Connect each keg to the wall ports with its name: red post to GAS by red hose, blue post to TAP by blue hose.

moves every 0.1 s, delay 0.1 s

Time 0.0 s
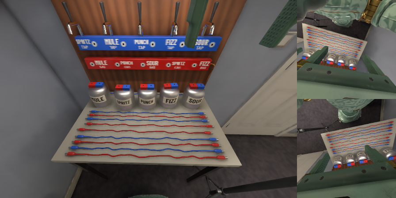C544 R529511292499600500400499498110e594485275 L464490273501600499400501498110e406472250

hold
L500500499 B502501502
B506504508
B511508516
R498500501 B516512524
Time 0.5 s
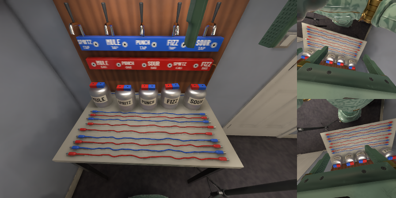C543 R529511293499600500400499498110e594486274 L464490272501600499400501498110e406472251

B520515530
B524518536
B526520539
B527521540
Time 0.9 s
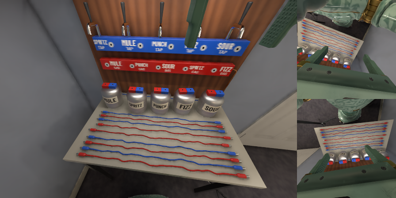C543 R529511292499600500400499498110e596486272 L464490272501600499400501498110e407472250

B527521540
B525520538
B523517534
B519514528
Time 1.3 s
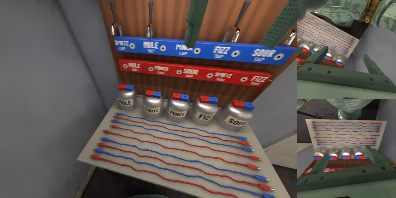C544 R529511292499600500400499498110e596485272 L464490272501600499400501498110e407472250

B514511521
B509507513
hold
L502499498
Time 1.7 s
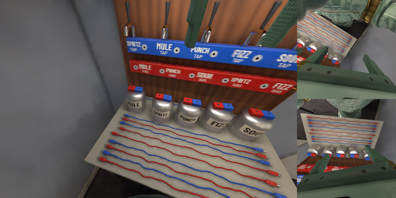C544 R529511292500600500400500498110e595485274 L464490272501600499400501498110e407472250

hold
hold
hold
R499498500 L499499499
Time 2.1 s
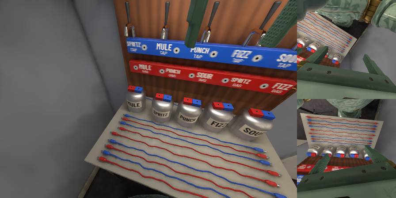C544 R529511292499600500400499498110e594485275 L464490273501600499400501498110e406472250

R501492498e500491495 L501493498e500494498
R501484497e500480490 L501484497e501484495
R500476497501500500500e499473488 L500476496501500499500e501476489
R499473498e498472489 L499471493502499499500e501475488
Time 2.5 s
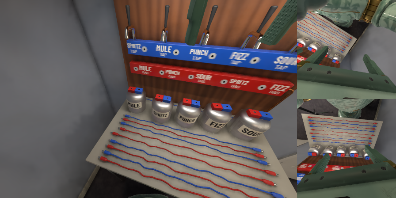C544 R530510293499600500400499498110e594486274 L464490273501600499400501498110e406473250

R499473500e497473490 L499469491502499499500e500475489
R500477501e498475492 L500472492502500500500e500476490
R501484502e501479496 L501480494e499477492
R500493501499500500500e501489499 L500490496e499487497
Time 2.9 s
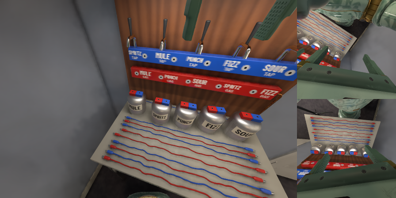C544 R529510297500600500400500498110e593484274 L464488274502600502400502497110e406472249

R500498501 L500497499e499497499
hold
hold
hold
